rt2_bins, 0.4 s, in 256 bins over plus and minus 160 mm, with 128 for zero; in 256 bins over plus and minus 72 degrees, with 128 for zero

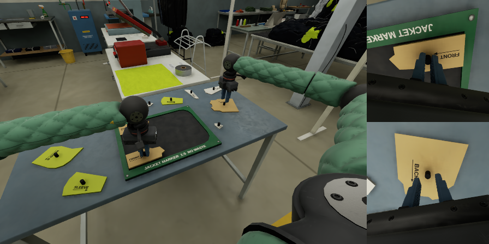R 718 -653 43, 0 0 -100, -99 11 0, 30. L 569 -116 32, 0 0 -100, 46 89 0, 12. Base. Camera 137 -48 528, 67 -38 -64, -49 -87 0

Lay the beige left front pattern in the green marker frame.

0 128 128 115 128 128 128 186 128 128 121 128 128 128 254 128 128 128
